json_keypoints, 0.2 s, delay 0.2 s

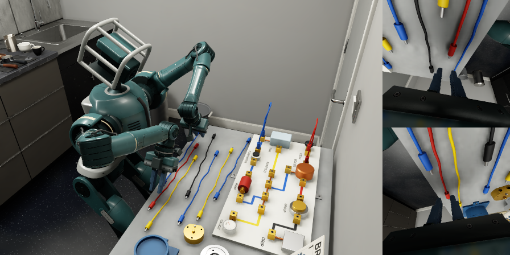R 317 -258 52, -3 -52 -85, 100 -6 0, 20. L 340 120 51, 3 53 -85, -100 5 0, 20. Base. Camera 750 -984 844, -32 78 -54, 93 37 -2
{"right": {"points": [320.0, -194.7, 154.4, 296.3, -256.4, 52.2, 336.7, -258.8, 52.3]}, "left": {"points": [336.4, 56.5, 153.1, 319.3, 121.0, 51.3, 359.7, 118.8, 51.2]}, "base": [0.0, 0.0, 0.000]}

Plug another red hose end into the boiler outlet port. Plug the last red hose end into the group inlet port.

{"right": {"points": [320.0, -194.3, 154.5, 296.3, -256.0, 52.3, 336.7, -258.4, 52.4]}, "left": {"points": [336.4, 57.0, 153.0, 319.3, 121.4, 51.2, 359.7, 119.2, 51.1]}, "base": [0.0, -36.5, 0.002]}
